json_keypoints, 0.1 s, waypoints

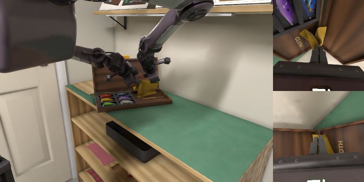R 689 -97 895, 72 5 -69, -56 -56 -62, 3. L 616 -23 895, 78 -10 -62, 56 56 61, 2. Base. Camera -207 -462 1202, 82 44 -36, 48 -88 1
{"right": {"points": [602.3, -102.7, 978.4, 694.9, -90.3, 902.3, 682.1, -103.1, 888.1]}, "left": {"points": [522.4, -10.8, 969.1, 622.2, -16.7, 901.8, 610.1, -28.8, 888.4]}, "base": [0.0, 0.0, 0.000]}

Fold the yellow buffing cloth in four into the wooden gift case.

{"right": {"points": [579.8, -126.2, 957.6, 668.9, -117.5, 877.1, 657.4, -129.0, 865.5]}, "left": {"points": [498.4, -34.6, 949.0, 595.4, -43.3, 878.2, 583.9, -54.8, 866.6]}, "base": [-0.2, 0.2, 0.000]}
